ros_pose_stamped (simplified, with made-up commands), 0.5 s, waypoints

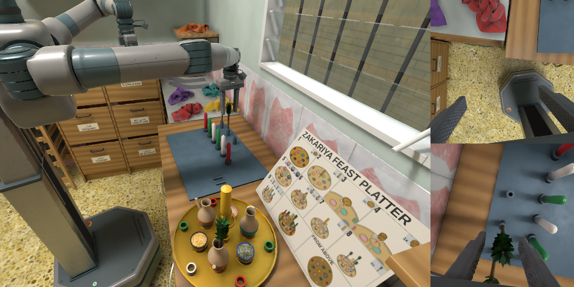R 763 -137 156, 0 0 -100, -100 8 0, 58. L 415 197 325, 0 0 -100, 0 -100 0, 128. Base. Camera 204 -938 633, 42 70 -57, 86 -51 0
right_pose: {position: {x: 0.7625, y: -0.1371, z: 0.1565}, orientation: {x: 0.679, y: -0.734, z: 0.001, w: 0.001}}
right_gripper: {position: 0.0582}
left_pose: {position: {x: 0.4153, y: 0.1973, z: 0.3252}, orientation: {x: -1.000, y: -0.001, z: 0.001, w: 0.000}}
left_gripper: {position: 0.1280}
base: {forward: 0.0000, left: 0.0000, turn_left: 0.000}

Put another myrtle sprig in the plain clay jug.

right_pose: {position: {x: 0.7616, y: -0.1370, z: 0.1550}, orientation: {x: 0.679, y: -0.734, z: 0.001, w: 0.002}}
right_gripper: {position: 0.0261}
left_pose: {position: {x: 0.4155, y: 0.1972, z: 0.3251}, orientation: {x: -1.000, y: -0.001, z: 0.001, w: 0.000}}
base: {forward: 0.0002, left: 0.0001, turn_left: 0.000}
